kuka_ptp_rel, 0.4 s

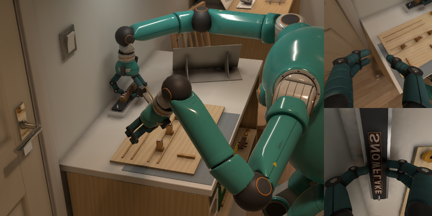R joints 116 41 -78 57 93 -87 -132, 659 -115 25, 2 1 -100, -99 11 -2, 33, tips 0 -27 129, 12 24 131, -12 24 131. L joints 35 74 36 118 -87 96 -92, 472 369 180, 50 -36 -79, -58 -81 0, 38, tips 0 28 145, 12 -27 146, -12 -27 146. Torso joints 358. Base. Camera 119 1546 943, 21 -85 -49, -97 -22 -4

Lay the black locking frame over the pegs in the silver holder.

R: PTP_REL {A1 -0.40, A2 1.66, A3 0.24, A4 4.15, A5 -0.15, A6 0.05, A7 2.45}
R: GRIP(18.4)
L: GRIP(38.2)
